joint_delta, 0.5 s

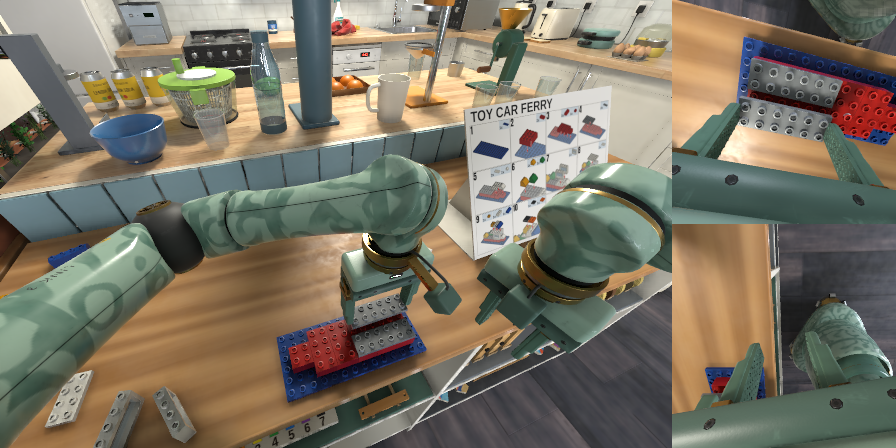R joints 104 49 -86 128 -126 113 -90, 423 -182 80, 0 0 -100, -75 -67 0, 45. L joints 89 9 -73 104 128 -137 -9, 444 -12 64, 1 0 -100, -49 87 0, 88. Torso joints 198. Base. Head 10 42. Camera 214 14 436, 73 13 -67, 17 -98 0

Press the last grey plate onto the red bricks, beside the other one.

L477503497506475503489490 B500500500
